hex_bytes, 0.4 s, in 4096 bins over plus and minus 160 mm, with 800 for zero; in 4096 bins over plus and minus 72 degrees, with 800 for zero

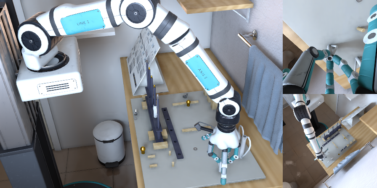R 247 824 784, 0 100 0, 99 0 12, 11, tips 0 -12 145, 110 -35 132, 8 11 146, -8 12 146, -109 -35 133. Camera 1635, -3 55 83, 100 6 0

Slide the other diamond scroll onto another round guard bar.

7FF800714800800800FFF80080F7F77AF81C83A7EE7E97EE8127E97EE849818831
